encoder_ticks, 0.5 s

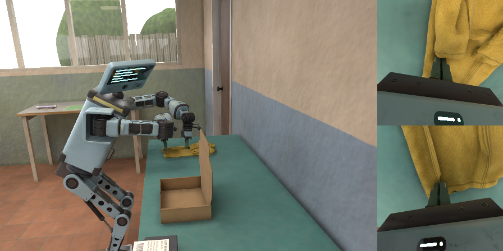R joints 113 0 -95 100 75 -87 98, 403 83 18, 12 1 -99, 3 -100 0, 4. L joints 126 19 -111 82 -77 74 -118, 545 91 18, -9 0 -100, 4 -100 0, 3. Torso joints 363. Base. Camera 392 -1762 693, 9 96 -27, 99 -10 -3
3331,2053,969,3181,2904,1055,3164,4,3483,2263,784,2984,1175,2895,702,3,363,0,0,2048

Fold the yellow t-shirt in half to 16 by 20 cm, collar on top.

3335,2060,974,3189,2909,1050,3164,0,3495,2255,773,2981,1190,2891,700,5,364,0,0,2048
